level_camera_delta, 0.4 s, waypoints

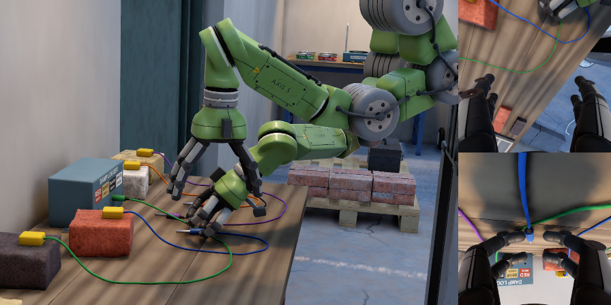R -55 497 1413, -67 74 -4, 6 0 -100, 24, tips 19 -20 130, 18 20 131, -18 20 130, -18 -20 130. L -10 350 1204, -2 100 1, 95 2 32, 126, tips 18 74 147, 18 -74 147, -18 -74 147, -18 74 147. Base. Camera 516, 1 23 97, 100 -4 0

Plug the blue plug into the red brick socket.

R500504492500500500501t500500501i500500500m500500500r500500500 L499500500 B500500500
